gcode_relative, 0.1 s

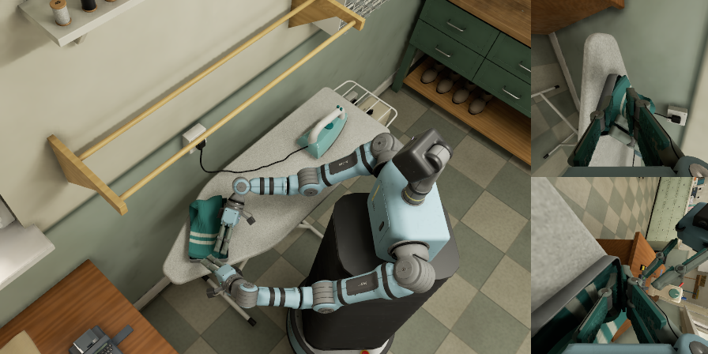R 573 -32 927, 29 76 -59, 21 55 81, 4. L 613 42 958, 52 -67 -53, 29 -45 85, 21. Camera 568 733 2571, -8 -54 -84, -100 4 7

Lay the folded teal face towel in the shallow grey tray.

T1 G91 G1 X-0.1 Y0.7 Z2.2 A0.0 B0.0 C0.4 S8.9
